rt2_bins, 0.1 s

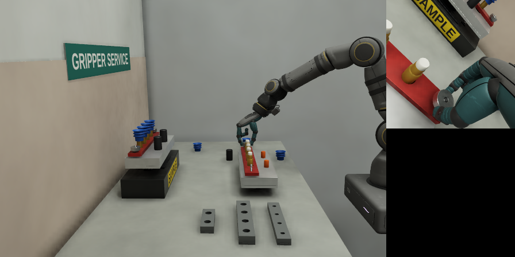R 502 -174 93, 0 0 -100, 100 0 0, 13, tips 13 21 104, 12 55 105, 5 38 53. Base. Camera 569 1144 413, 9 -98 -20, -100 -9 -3

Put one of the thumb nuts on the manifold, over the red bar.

0 128 128 128 128 128 128 212 128 125 128 128 131 128 128 128 128 128 128 128
